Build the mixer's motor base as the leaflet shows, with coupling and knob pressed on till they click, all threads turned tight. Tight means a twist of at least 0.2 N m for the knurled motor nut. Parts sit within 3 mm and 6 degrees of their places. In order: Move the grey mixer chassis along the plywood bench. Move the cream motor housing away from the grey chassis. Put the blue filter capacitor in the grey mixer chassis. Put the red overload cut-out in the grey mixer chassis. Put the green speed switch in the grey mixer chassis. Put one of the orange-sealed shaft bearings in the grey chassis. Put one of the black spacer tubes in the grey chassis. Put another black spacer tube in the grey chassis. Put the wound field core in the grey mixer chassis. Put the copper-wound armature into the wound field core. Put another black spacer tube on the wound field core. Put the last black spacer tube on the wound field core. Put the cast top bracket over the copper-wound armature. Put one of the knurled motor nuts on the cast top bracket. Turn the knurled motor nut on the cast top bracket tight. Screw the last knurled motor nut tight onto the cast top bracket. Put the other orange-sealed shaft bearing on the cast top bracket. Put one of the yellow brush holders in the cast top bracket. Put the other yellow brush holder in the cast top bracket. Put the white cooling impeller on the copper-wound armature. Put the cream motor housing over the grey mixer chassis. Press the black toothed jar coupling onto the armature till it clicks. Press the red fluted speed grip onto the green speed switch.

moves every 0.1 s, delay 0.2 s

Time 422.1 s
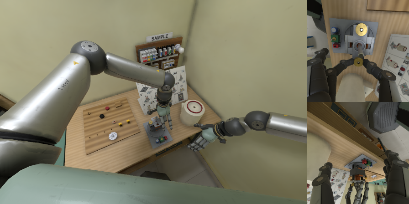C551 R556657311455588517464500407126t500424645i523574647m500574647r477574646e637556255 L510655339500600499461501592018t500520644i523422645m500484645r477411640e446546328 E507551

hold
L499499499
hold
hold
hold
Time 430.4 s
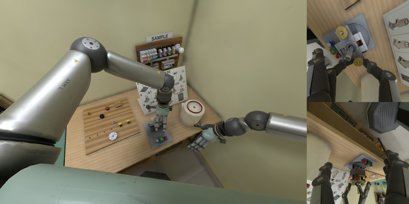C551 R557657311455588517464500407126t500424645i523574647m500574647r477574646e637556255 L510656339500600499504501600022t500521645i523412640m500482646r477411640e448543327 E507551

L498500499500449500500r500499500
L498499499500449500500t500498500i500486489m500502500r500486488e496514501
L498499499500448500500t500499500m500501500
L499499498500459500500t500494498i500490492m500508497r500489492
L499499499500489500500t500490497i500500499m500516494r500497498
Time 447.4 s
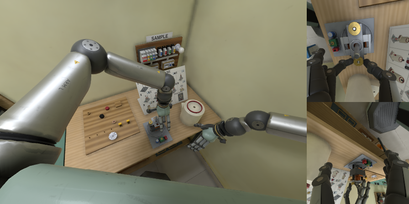C551 R556657311455588517464500407126t500424645i523574647m500574647r477574646e637556255 L510655339500600500469500595023t500522645i523415642m500482646r477415641e447545328 E507551

L499499499500450499500t500498500m500499501
L499499499501454500500t500496499i500488492m500506498r500488492
L498500498500482500500t500491497i500502502m500514495r500502502
L499499499500514500500t500487496i500506505m500519493r500506505
L499499499500536500500i500508506r500506505e505488500
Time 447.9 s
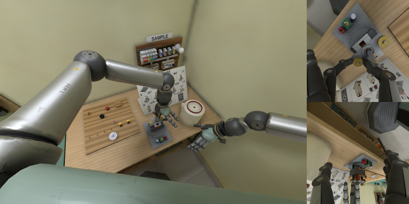C551 R557657311455588517464500407126t500424645i523574647m500574647r477574646e637556255 L510656339500600500408500539020t500520644i523399630m500482646r477399630e444553328 E507551

L499499499500547500500i500507505r500506505
L499498499500551500500i500506504r500507505
L500499499500551500500i500507504
L500499499500551500500i500507504e509485498
L500499499500552500500i500506504r500504502
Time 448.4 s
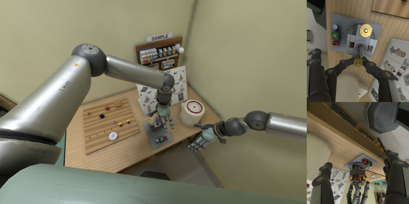C551 R557657311455588517464500407126t500424645i523574647m500574647r477574646e637556255 L510656339500600500458500591018t500519644i523410639m500484646r477409639e446548328 E507551

L500499499500552500500i500506503r500504502
L500499499500547500500i500504502r500504502e511484496
L500499498500530500500r500505503
L500499498500511499500i500503501r500505502
hold
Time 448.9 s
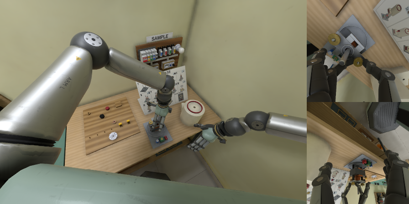C551 R557657311455588517464500407126t500424645i523574647m500574647r477574646e637556255 L510656339500600500545500589018t500519644i523419644m500484646r477415642e451539327 E507551

hold
L500499498500487500500t500491497m500513495r500502501
L500499498500474500500t500497499m500505499r500500501
L500499498500461500500t500501500i500499500m500499500r500499500
L500499498500452500500
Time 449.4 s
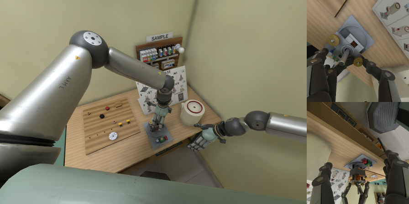C551 R557657311455588517464500407126t500424645i523574647m500574647r477574646e637556255 L510656339500600500539500592018t500519645i523422645m500484646r477421644e450539326 E507551

L499499499500449500500t500501500m500499500
L498499499500448500500e494515502
L498500499500449500500t500501500m500499500
L499500499501449500500t500498499i500477485m500502499r500478485
L499499498501449500500t500493498i500480487m500510497r500481488
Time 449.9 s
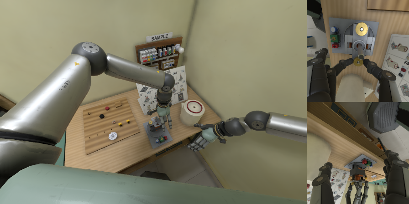C551 R556657311455588517464500407126t500424645i523574647m500574647r477574646e637556255 L510656339500600499452500588023t500522645i523421645m500482646r477419644e446546328 E507551

L499499499500454499500t500488496i500492494m500517494r500493495e495512501
L499499499500482499500t500487496i500505503m500518493r500504503
L498499499500514500500r500506505
L499499499500536500500t500488496i500507504m500518493r500507504
L499499499500546500500i500507504
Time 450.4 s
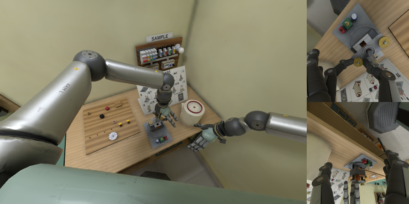C551 R557657311455588517464500407126t500424645i523574647m500574647r477574646e637556255 L510656339500600500410500544019t500520644i523408637m500484646r477406637e444553328 E507551

L499499499500551500500i500507504r500502501e510484498
L499499499500551500500
L499499499500551500500i500505503
L500499499500551500500i500505503r500496497
L500499499500551500500i500505503
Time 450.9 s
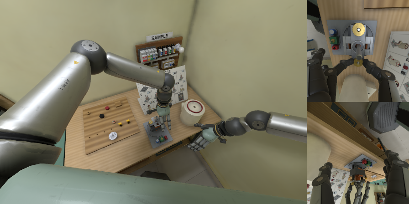C551 R557656311455588517464500407126t500424645i523574647m500574647r477574646e637556254 L510655339500600500477500597018t500520644i523416642m500484646r477416643e447545328 E507551

L499499499500546500500t500491497i500503501m500513495r500496498e510485497
L499499499500518500500t500497499i500499499m500505499r500498499
L500499499500487499500t500501500i500497498m500499500r500499500
L499499499500464499500
L499499499501453500500t500501500
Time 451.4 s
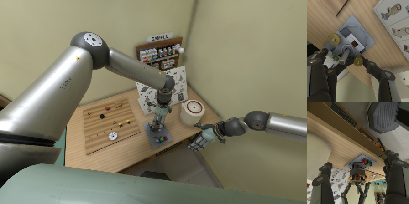C551 R557657311455588517464500407126t500424645i523574647m500574647r477574646e637556255 L510656339500600500538501593020t500520645i523421644m500483646r477414642e450540327 E507551

L498499499500449500500t500501500m500500499
L499500499500449500500t500501500i500496498m500498500r500497498e495514502
L498500499500449500500t500501500m500498500
L499499499501449500500t500499500i500480487m500500501r500484489
L499499498500449500500t500499500m500499500r500484488
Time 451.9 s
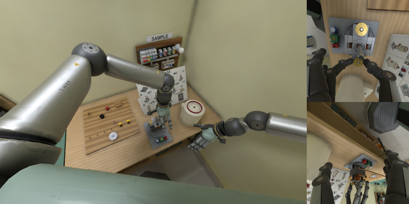C551 R556657311455588517464500407126t500424645i523574647m500574647r477574646e637556255 L510656339500600500452500588024t500522645i523417642m500481646r477414642e446547328 E507551

L499499499500454500500t500496499i500488491m500505499r500489491
L499499499500482500500t500491498i500501501m500512496r500498499
L499499499500515500500t500487496i500506505m500518493r500505504e503494501
L499499499500536500500i500506505r500506505
L499499499500547500500t500488496i500506505m500518493r500508506
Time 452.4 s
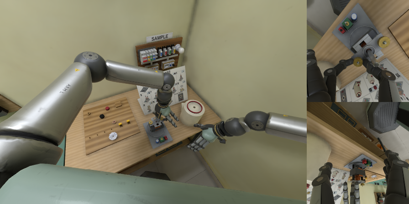C551 R557657311455588517464500407126t500424645i523574647m500574647r477574646e637556255 L510656339500600499410500544019t500520644i523400632m500483646r477400631e444554328 E507551

L499499499500551500500i500506505r500505504e507484499
L499499499500551500500r500503502
L500499499500550500500r500501501
L500499499500551500500i500503502
L500499499500551499500e508484497
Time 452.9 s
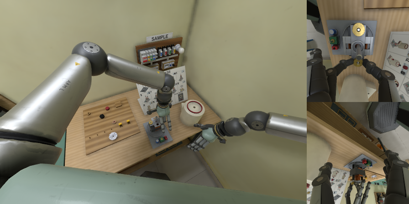C551 R557657311455588517464500407126t500424645i523574647m500574647r477574646e637556255 L510656339500600500477500597018t500519644i523410639m500484645r477410640e447546328 E507551

L500499499500545499500t500491497m500513496
L500499498500518500500t500497499i500499500m500505499
L500499498500486500500t500501500i500498499m500500499r500498499
L500499498500464500500m500500499
L499499499500453500500t500501500m500500499
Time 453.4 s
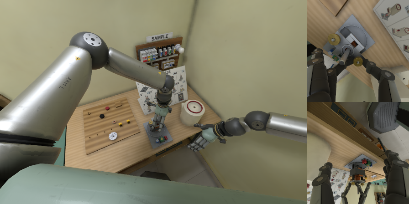C551 R557657311455588517464500407126t500424645i523574647m500574647r477574646e637556255 L510656339500600500538500593019t500520645i523411640m500483646r477412641e450540327 E507551

L498499499500450500500m500499500e494513502
L497500499500449500500t500501500
L498499498500448500500
L499499499501448500500i500487490m500499501r500487490
L499500499501449500500
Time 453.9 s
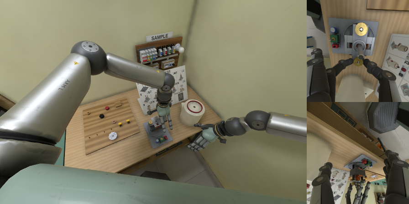C551 R556656311455588517464500407126t500424645i523574647m500574647r477574646e637556254 L510655339500600499452501588023t500522645i523410639m500481646r477410639e446546328 E507551

L499500499500455499500t500495499i500491492m500505499r500491493e496511501
L499499499500483499500t500490497i500499499m500513496r500499499
L499499499500514500500t500486495i500504503m500518492r500505504
L499499499500536500500i500505504m500517493r500506505
L499499499500547500500t500488496i500505504m500517493r500506505
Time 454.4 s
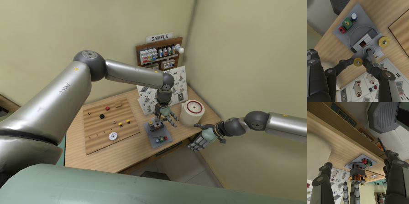C551 R557657311455588517464500407126t500424645i523574647m500574647r477574646e637556255 L510656339500600500410500544019t500520644i523403634m500483646r477400632e444553328 E507551

L499499499500551500500i500503502r500506505
L499499499500551500500i500502502r500506504e509484498
L499498499500551500500i500502501
L500498499500551500500r500503502
L500499499500550500500r500504503
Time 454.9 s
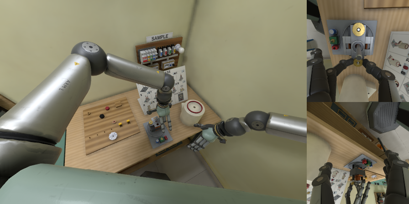C551 R557657311455588517464500407126t500424645i523574647m500574647r477574646e637556255 L510656339500600500477500597018t500519644i523409639m500484645r477410639e446546328 E507551

L500499498500545500500t500491497i500498499m500513496r500503502
L500498498500518500500t500497499i500497498m500505499r500501500
L500499498500487499500t500501500m500500499r500497498e498503501
L499499498500464499500i500498499m500500499r500496497
L499499498500452500500t500501500m500499500
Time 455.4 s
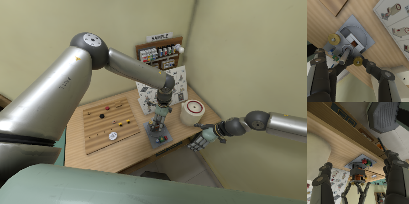C551 R557657311455588517464500407126t500424645i523574647m500574647r477574646e637556254 L510656339500600500538500592019t500520645i523414642m500483646r477416643e450540327 E507551

L498500499500449500500t500501500m500499500r500496497
L497500499500449500500r500496497e494513502
L497500499500449500500r500494496
L499499499501449500500i500487490m500500501r500483487
L499499499500449500500i500485488m500499501r500483487
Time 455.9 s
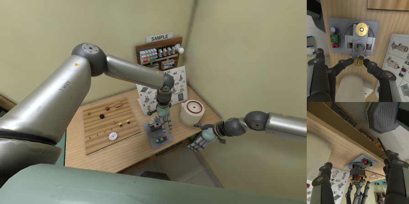C551 R556658311455588517464500407126t500424645i523574647m500574647r477574646e637556255 L510656339500600499453501588023t500522645i523412641m500481646r477415642e446548328 E507551

L499499499500452500500t500496499i500489491m500504499r500488490
L499499499500470500500t500490497i500499499m500512496r500497497
L499499499500489500500t500487496i500506505m500519493r500503502
Lt500488496m500517493r500504503
Lt500488496i500506505m500517493r500504503
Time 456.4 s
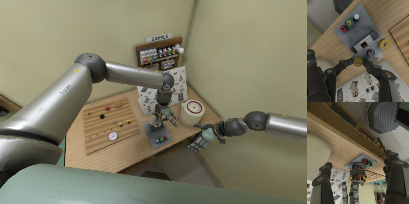C551 R557658311455588517464500407126t500424645i523574647m500574647r477574646e637556255 L510657339500600499405500532019t500520644i523400632m500483646r477404635e443555328 E507551

L499499499501502500500i500507505m500517493r500502501
L499499499501512500500r500501500
L499499499500525500500e504491501
L499499499499538500500i500504502
L499499499500547500500
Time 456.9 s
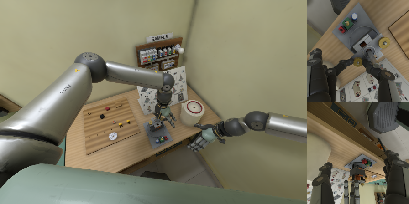C551 R557658311455588517464500407126t500424645i523574647m500574647r477574646e637556255 L510657339500600500410500543018t500519644i523410639m500483646r477414642e443554328 E507551

L500499499500550500500i500504502r500496497e507485499
L500499499500551500500i500505503
L500499499500551500500i500506503
L500499499500551500500
L500499499500551500500e510484497
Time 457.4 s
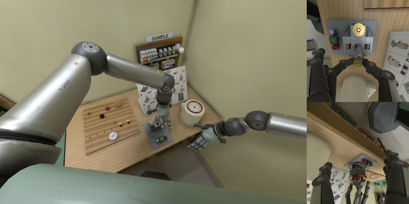C551 R557657311455588517464500407126t500424645i523574647m500574647r477574646e637556255 L510656339500600500477500597018t500519644i523416643m500484645r477416643e447546328 E507551

L500499499500545500500t500491497m500513495r500496498
L500499498500518500500t500497499i500499500m500505499r500499499
L500499498500486499500t500501500m500499500r500501500
L500499498500464499500
L499499498500453500500t500501500r500500501
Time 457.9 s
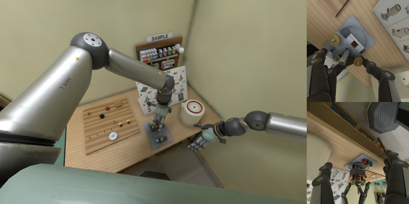C551 R557657311455588517464500407126t500424645i523574647m500574647r477574646e637556255 L510656339500600500538500593019t500520645i523419644m500483646r477415643e450540327 E507551

L498499499500449500500t500501500m500499500r500498499e495514502
L498500499500449500500t500501500i500496498m500499500r500496498
L498500499500448500500
L499499499500449500500t500498500i500480485m500500501r500485489
L498499499500449500500t500499500r500485488e496513501
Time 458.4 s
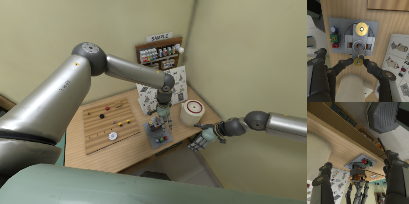C551 R556657311455588517464500407126t500424645i523574647m500574647r477574646e637556255 L510656339500600500452500588024t500522645i523417643m500481646r477413641e446547328 E507551

L498500499500454500500t500495499i500488491m500506499r500489492
L499499499501483500500t500490497i500501501m500514495r500499499
L499499499501514500500t500487495i500506504m500519492r500506505
L499499499500536500500i500506505r500508506
L499499499500547500500t500488496i500507505m500519493r500505504
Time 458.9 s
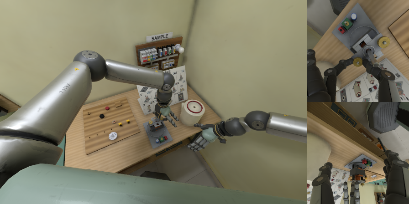C551 R556657311455588517464500407126t500424645i523574647m500574647r477574646e637556255 L510656339500600500410500544019t500519644i523402633m500483646r477402633e444553328 E507551

L500498499500551500500i500507504m500518493r500503502e507484499
L500498499500551500500i500507504r500501501
L500499499500550500500i500507504r500501501
L500498499500551500500e510483497
L500498499500551500500i500506503
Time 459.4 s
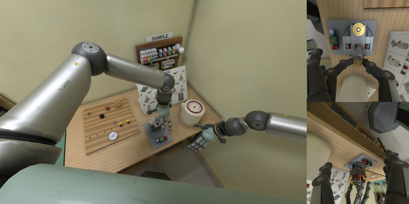C551 R557657311455588517464500407126t500424645i523574647m500574647r477574646e637556255 L510656339500600500477500597018t500519645i523412639m500484646r477410639e446546328 E507551

L500499498500546500500t500491497i500504502m500513495
L500499498500518500500t500497499i500499500m500505498r500499499
L500498498500486499500t500501500i500496498m500499500r500498499
L500499498500464499500i500497498
L499499499500453500500t500501500
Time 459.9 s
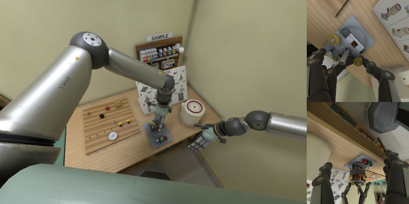C551 R557656311455588517464500407126t500424645i523574647m500574647r477574646e637556254 L510655339500600500538500593019t500520645i523416642m500483646r477413641e450539327 E507551

L498499499500448500500t500501500m500499500e496513502
L497500499500448500500t500502500m500498500
L497500499500450500500
L499500499500449500500t500498500i500483488m500501500r500487490
L499499499500449500500t500499500m500501500
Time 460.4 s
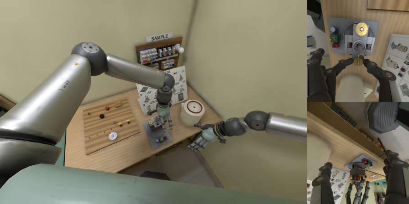C551 R556657311455588517464500407126t500424645i523574647m500574647r477574646e637556255 L510656339500600500452500588024t500523645i523415641m500481646r477410639e446547328 E507551

L499499499500455500500t500495498i500489492m500506498r500491493
L499499499501483500500t500491497i500501501m500513496r500499499
L499499499501514500500t500487496m500519493r500505504e503494501
L499499499500536500500i500506505r500506505
L499499499500547500500i500506505r500506505
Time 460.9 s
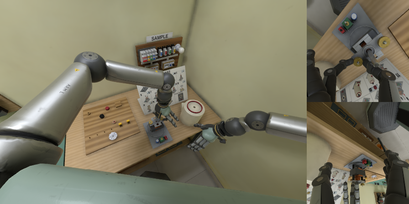C551 R557657311455588517464500407126t500424645i523574647m500574647r477574646e637556255 L510656339500600500410500544019t500520644i523401632m500483646r477400632e443554328 E507551

L499499499500551500500i500507505r500506505e507484499
L499499499500551500500t500488496i500507504r500506504
L499499499500552500500i500507504
L500499499500552500500i500507504r500503502
L500499499500551500500i500506503m500517493r500504503e510485497
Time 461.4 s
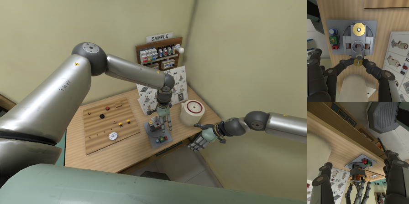C551 R557657311455588517464500407126t500424645i523574647m500574647r477574646e637556255 L510656339500600500476500597018t500519644i523411639m500484646r477410639e446547328 E507551

L500499499500546500500t500491497i500504502m500513495r500503502
L500499498500518500500t500497499i500499499m500505499r500501500
L499499498500486500500t500501500i500496498m500501500r500497498
L499499499500464499500m500500499r500496497
L499499499500453499500t500501500m500499500
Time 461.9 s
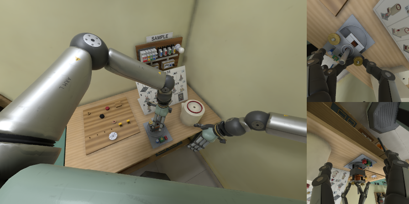C551 R557657311455588517464500407126t500424645i523574647m500574647r477574646e637556255 L510656339500600500538500593020t500520645i523416642m500483646r477416643e450540327 E507551

L498499499500450500500r500496497e495514502
L498499499500449500500t500502500m500499500r500496497
L499500499500449500500r500493496
L498500499500449500500
L498499499500449500500i500496498m500499500r500493495e496514501
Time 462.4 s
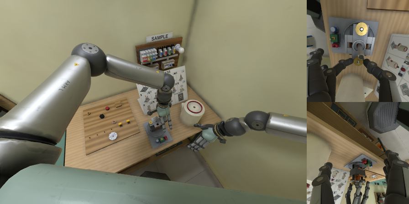C551 R556657311455588517464500407126t500424645i523574647m500574647r477574646e637556255 L510656339500600500453500588024t500523645i523414640m500481646r477415642e446547328 E507551

L498499499500453500500i500491494m500498500
L499499499500471500500i500490494r500495496
L499500498500489500500
L499499499i500495496r500489491
L499499499i500496497r500490493
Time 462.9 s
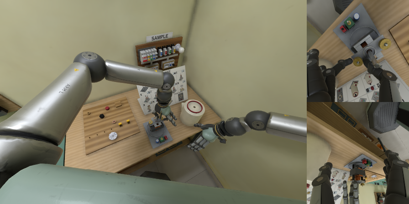C551 R557657311455588517464500407126t500424645i523574647m500574647r477574646e637556255 L510655339500600500405500533026t500523645i523404634m500479646r477411640e443554328 E507551

Li500496496
Li500497498
Li500496496r500495495
Lr500495496
Li500497497
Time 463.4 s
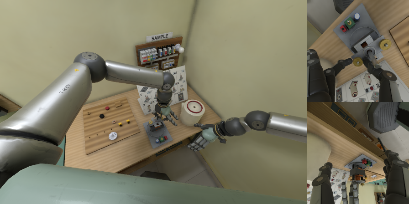C551 R557657311455588517464500407126t500424645i523574647m500574647r477574646e637556255 L510656339500600500405500532026t500523645i523401632m500479646r477402633e443554328 E507551

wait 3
L499500499
Lt500497500m500502500
Lt500495500m500504500
hold
Lt500498500m500504500
Lt500496499m500505499
Lt500487495i500504503m500518493r500503503
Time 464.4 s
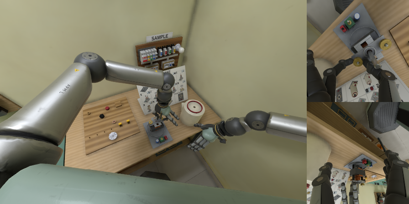C551 R557657311455588517464500407126t500424645i523574647m500574647r477574646e637556255 L510656339500600500405500532021t500520645i523398629m500482647r477397629e443554328 E507551

Lt500479491i500506505m500529486r500506505
Lt500477490i500506505m500532483r500506505
L499499499500505500500t500477490i500506505m500532483r500506505
L499499499500515500500i500507505r500506505
L499499499500522500500i500507504r500506505
L499499499500524500500i500507504r500506504e504490501
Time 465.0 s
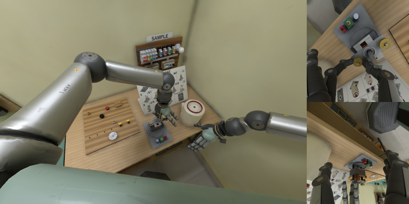C551 R557657311455588517464500407126t500424645i523574647m500574647r477574646e637556255 L510656339500600500407500537017t500518645i523405635m500483646r477404635e443554328 E507551

L499499499500520500500i500507504
L501499501501514499500i500506504r500503502
L502499501501510499500i500506503r500504502
L502499501500509500500i500506503r500504502
L502499501500508500500i500506503
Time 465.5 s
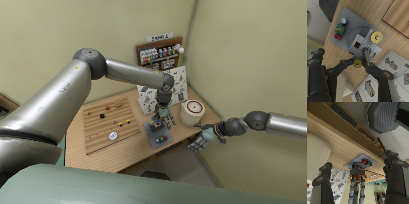C551 R557657311455588517464500407126t500424645i523574647m500574647r477574646e638556255 L509656339500600500425500567015t500518644i523416642m500484646r477411640e445551329 E507551

L502499501500508499500r500504502
L502499501501512499500
L503499501501518499500r500504502
L503498501500519499500
L503498501500514499500r500503501
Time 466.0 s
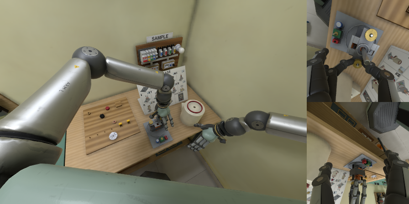C551 R557657312455588517464500407126t500424645i523574647m500574647r477574646e638556255 L509656339499600500440500580015t500517644i523422645m500485645r477418643e445550329 E507551

L504499501500510500500
L500499499500500500500r500503501
hold
hold
hold
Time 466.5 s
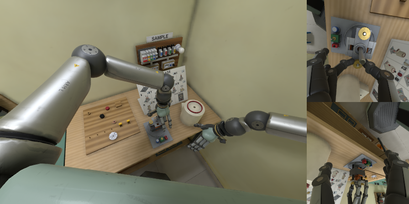C551 R557657311455588517464500407126t500424645i523574647m500574647r477574646e637556255 L509656339499600499452500588014t500517644i523422645m500485645r477422645e445549328 E507551

hold
L500499499500501500500
L500499499500507500500
L500499500500514499500
L501499499500516499500
L503498500501515499500t500480491m500525487
L504498500500510499500t500483492m500521489
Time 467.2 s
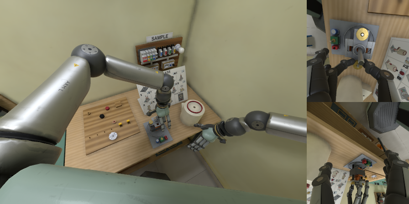C551 R557657311455588517464500407126t500424645i523574647m500574647r477574646e637556255 L508657339499600499461501592006t500514643i523422645m500490644r477422645e445548328 E507551

hold
L504498499m500522487
hold
hold
L500499499500500500500
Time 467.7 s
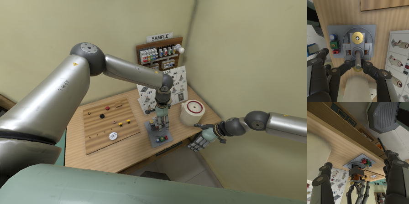C551 R557657311455588517464500407126t500424645i523574647m500574647r477574646e638556255 L508656339499600499475501597000t500510643i523422645m500496642r477422645e445547328 E507551

hold
hold
hold
L499499499
hold
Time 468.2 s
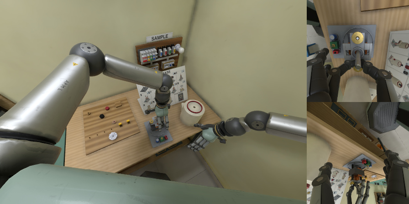C551 R557657311455588517464500407126t500424645i523574647m500574647r477574646e637556255 L507656339499600499474501597000t500510643i523422645m500496642r477422645e445547328 E507551

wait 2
Lt500486493m500518489
Lt500495498m500507497
Lt500501500m500499500
Lt500501500
Lm500499500
Lt500501500m500499500
Lt500502500m500497500
Lt500508500i500493497m500490501r500493497
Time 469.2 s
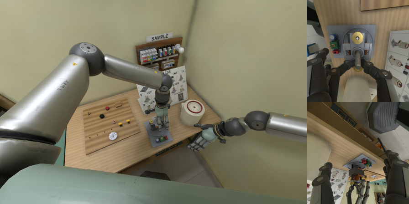C551 R557657311455588517464500407126t500424645i523574647m500574647r477574646e637556255 L507656339500600499475501597000t500512643i523422645m500495643r477422645e444547328 E507551

Lt500514501i500486492m500482503r500486492
Li500486492m500481504r500486492
Lt500507501i500487491m500490503r500487491
Li500489492r500489493
Li500491493r500492494
Lr500494495
